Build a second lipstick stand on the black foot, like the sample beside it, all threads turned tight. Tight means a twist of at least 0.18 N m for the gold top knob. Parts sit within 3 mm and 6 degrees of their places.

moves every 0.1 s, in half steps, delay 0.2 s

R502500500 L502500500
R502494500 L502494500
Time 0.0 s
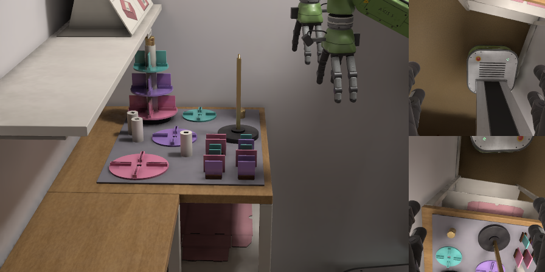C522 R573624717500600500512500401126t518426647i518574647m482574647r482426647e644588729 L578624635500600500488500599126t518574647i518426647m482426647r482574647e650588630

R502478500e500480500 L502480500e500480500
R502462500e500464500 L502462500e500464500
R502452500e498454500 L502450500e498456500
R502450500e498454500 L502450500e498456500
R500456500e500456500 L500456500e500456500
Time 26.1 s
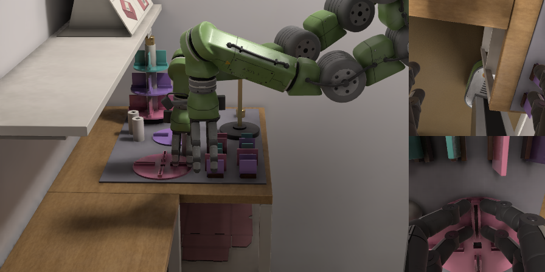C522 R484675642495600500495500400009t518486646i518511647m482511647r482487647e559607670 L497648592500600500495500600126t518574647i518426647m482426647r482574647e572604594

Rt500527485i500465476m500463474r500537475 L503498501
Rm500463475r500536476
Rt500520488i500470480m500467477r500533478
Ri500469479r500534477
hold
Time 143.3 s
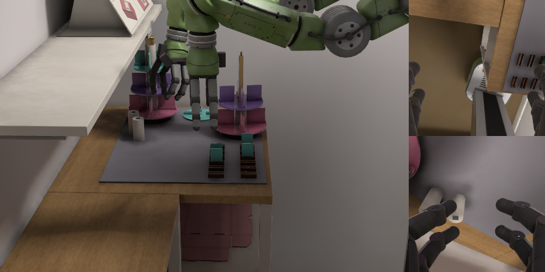C522 R468647693475596485551499414045t518470646i518530647m482531646r482470646e561585695 L497624592500600500495500600126t518574647i518426647m482426647r482574647e572580594

R455536487500574509500
R466538490500558509500
R477536494501540506500
R490522498502520504500
hold
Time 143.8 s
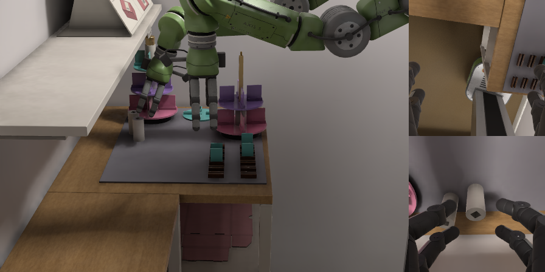C522 R456657690464593503490499401045t518470646i518530647m482531646r482470646e554583689 L497624592500600500495500600126t518574647i518426647m482426647r482574647e572580594

hold
hold
R503500501
hold
R515498499
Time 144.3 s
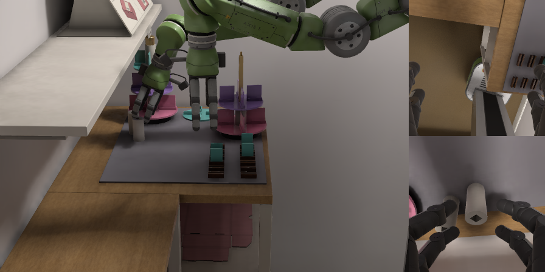C522 R455659690463593506484500401045t518470646i518530647m482531646r482470646e553582689 L497624592500600500495500600126t518574647i518426647m482426647r482574647e572580594

R539492498
R559494497
R564500499
R551504499
R525502501500502500500
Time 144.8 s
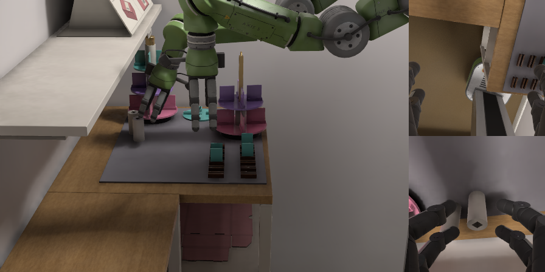C522 R463658689463593506484500401045t518470646i518530647m482531646r482470646e564590689 L497624592500600500495500600126t518574647i518426647m482426647r482574647e572580594

hold
hold
hold
hold
hold
